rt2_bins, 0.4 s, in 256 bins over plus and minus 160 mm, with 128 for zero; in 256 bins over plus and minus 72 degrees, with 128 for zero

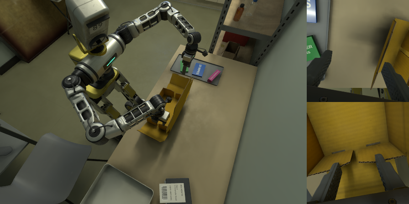R 472 -117 87, 0 0 -100, 100 1 0, 55. L 463 278 129, 1 -20 -98, 1 -98 20, 81. Base. Camera 654 -424 908, -28 42 -86, 87 49 -5

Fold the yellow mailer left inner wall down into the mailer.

0 128 128 128 128 128 128 125 128 128 109 118 128 128 67 128 128 128
